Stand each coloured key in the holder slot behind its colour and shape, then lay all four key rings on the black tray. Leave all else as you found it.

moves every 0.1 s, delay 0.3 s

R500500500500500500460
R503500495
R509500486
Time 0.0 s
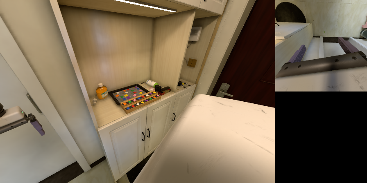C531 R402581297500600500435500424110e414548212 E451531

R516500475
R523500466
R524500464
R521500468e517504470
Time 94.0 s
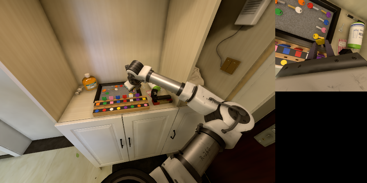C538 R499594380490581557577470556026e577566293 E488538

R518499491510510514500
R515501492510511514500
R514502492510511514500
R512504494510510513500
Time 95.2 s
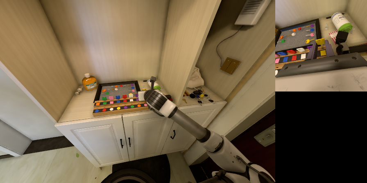C538 R514595372486549586599500516026e587597267 E488538

R500502500499500500500
R500504500
R500504500499500500500
R500504500
R500504500
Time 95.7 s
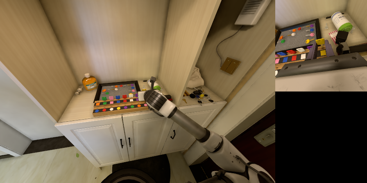C538 R514595372486550585599500516026e587597267 E488538

R500505500
R500507500
R500509500
R500510500
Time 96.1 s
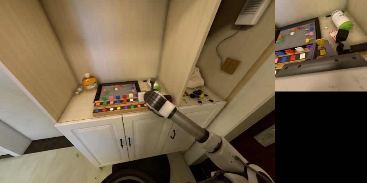C538 R514597372486550585599500516026e587599267 E488538

R500509500
R500507500
R500505500
hold
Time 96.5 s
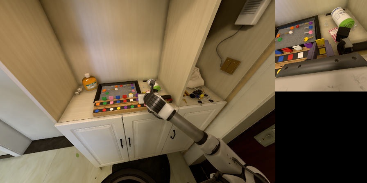C538 R514601372486550585599500516026e587601266 E488538

hold
hold
R500500500500500500510
R500500500500500500508
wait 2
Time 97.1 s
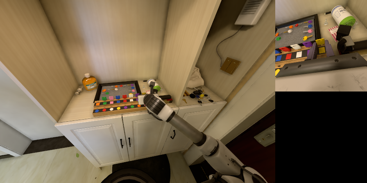C538 R514602372486550585599500516026e587602266 E488538

R500498500498500500500
R500495500496500499500
R500491500493500498500
R500486501489500498500
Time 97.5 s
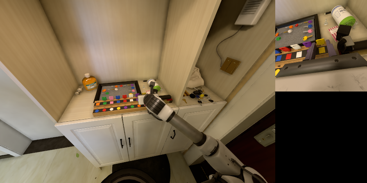C538 R514602372486550585599500516034e587602266 E488538

R500482502485501498500
R500480503482501497500
R496481505484496496500
R490484507489489494500
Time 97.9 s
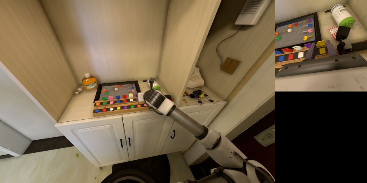C538 R514598372487561578599500516034e587589273 E488538

R485489508493484492500
R481494509494482491500
R476498510495482492500
R472501511495482492500
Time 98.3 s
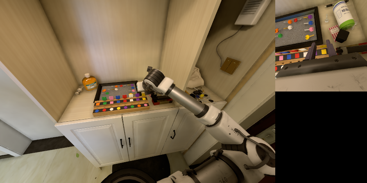C538 R511591375486576564597497526034e584577283 E488538

R470503512495482492500
R468505512495482492500
R465507512495482492500
R464508512495482492500
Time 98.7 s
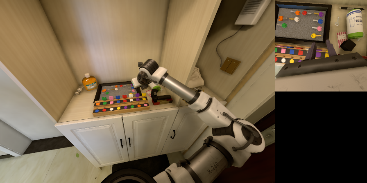C538 R501590379480582553586488550034e577571294 E488538

R463509513495482492500
R462510513495482492500
R462511513495482492500
R462511513495482492500
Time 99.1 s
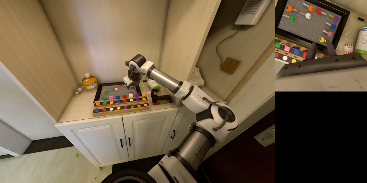C538 R487593384478588541568484571034e567568308 E488538

R462511513495482492500
R462511513495482492500
R463512512495482492500
R464511512495482492500
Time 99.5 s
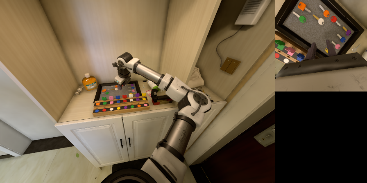C538 R471597389479594529545483588034e551566322 E488538

R465511512495482492500
R467511511495482492500
R469510510496482492500
R472509509496482492500
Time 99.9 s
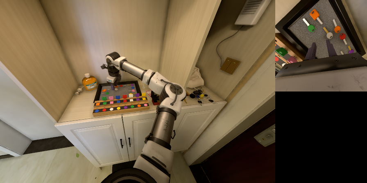C538 R456602394484597516519487597034e532565332 E488538

R475508508496482492500
R479507507495483493500
R484505506496486494500
R490503504497490495500
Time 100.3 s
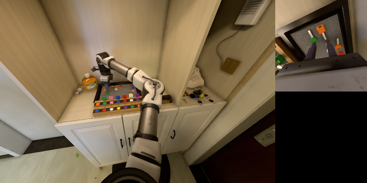C538 R443606398493600506492493599034e513565337 E488538

R495502502499494497500
R498501500500497499500
hold
hold
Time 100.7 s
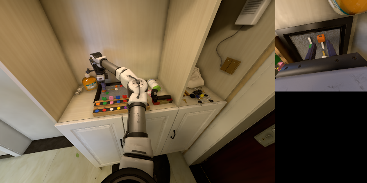C538 R437608400501600500473500596034e501565338 E488538

hold
R500505501500503500500
R500510502501504500500
R500512501501503500500
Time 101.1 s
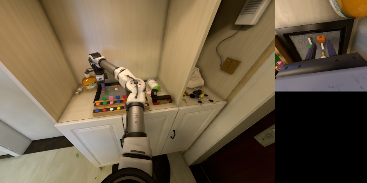C538 R437608400501600500472500596034e501565338 E488538

R500510500
R500507500
R500505500
hold
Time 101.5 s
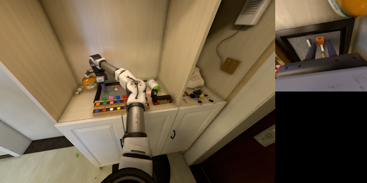C538 R437612400501600501476499597034e502567338 E488538

hold
hold
R500500500500500500466
hold
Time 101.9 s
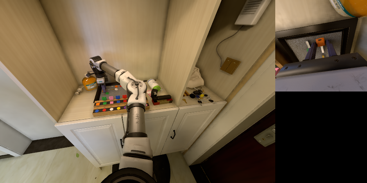C538 R437614400501600501476499597034e502567338 E488538

hold
hold
hold
hold
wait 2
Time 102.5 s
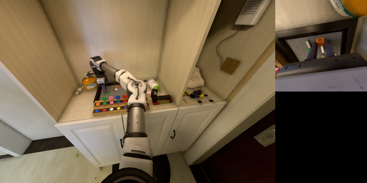C538 R437614400501600501476499597026e502567338 E488538

R500497500
R500495500
R500494500500501500500
R500494498
R501494492500502500500
R503495485
R505496480500502500500
